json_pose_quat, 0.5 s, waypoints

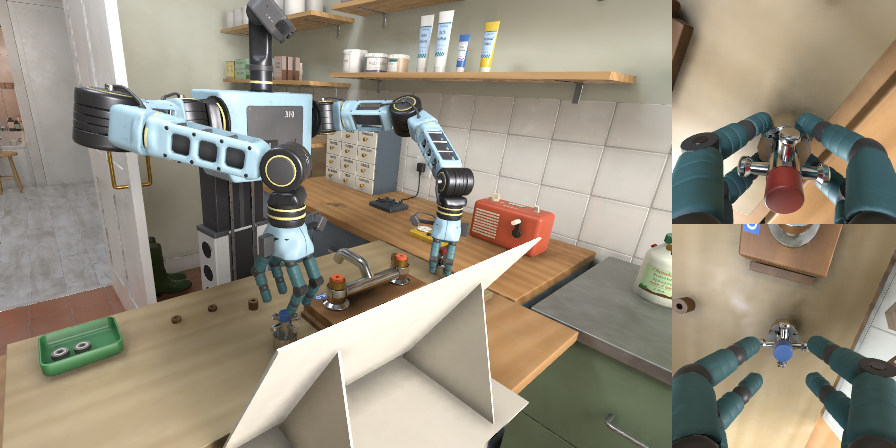R 506 -315 115, 0 0 -100, 100 5 0, 39, tips 18 -28 131, 19 27 131, -19 28 131, -19 -28 131. L 573 147 36, 0 0 -100, -36 93 0, 20, tips 18 19 130, 19 -18 131, -19 -18 130, -19 18 130. Base. Camera 914 -685 446, -60 72 -34, 76 65 5
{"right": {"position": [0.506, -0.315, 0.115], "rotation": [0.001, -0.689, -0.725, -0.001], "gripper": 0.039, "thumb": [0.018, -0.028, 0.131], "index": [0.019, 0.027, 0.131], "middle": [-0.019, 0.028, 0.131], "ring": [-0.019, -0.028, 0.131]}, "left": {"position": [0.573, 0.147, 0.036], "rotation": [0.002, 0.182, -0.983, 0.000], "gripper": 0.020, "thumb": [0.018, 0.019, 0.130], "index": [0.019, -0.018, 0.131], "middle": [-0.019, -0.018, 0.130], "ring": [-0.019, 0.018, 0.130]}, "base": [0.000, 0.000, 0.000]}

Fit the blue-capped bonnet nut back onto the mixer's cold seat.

{"right": {"position": [0.505, -0.319, 0.111], "rotation": [0.000, -0.689, -0.725, 0.001], "gripper": 0.038, "middle": [-0.019, 0.029, 0.131]}, "left": {"position": [0.573, 0.147, 0.037], "gripper": 0.006, "thumb": [0.017, 0.002, 0.123], "index": [0.022, 0.008, 0.119], "middle": [-0.016, 0.009, 0.117], "ring": [-0.016, -0.008, 0.118]}}
